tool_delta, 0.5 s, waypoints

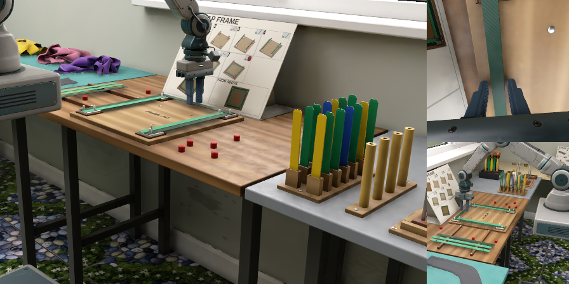R -44 388 1605, 0 100 0, -70 0 -71, 27. Base. Camera 422, 1 31 95, 100 -3 0

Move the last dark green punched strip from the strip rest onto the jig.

R479510443500500516495 B500500500
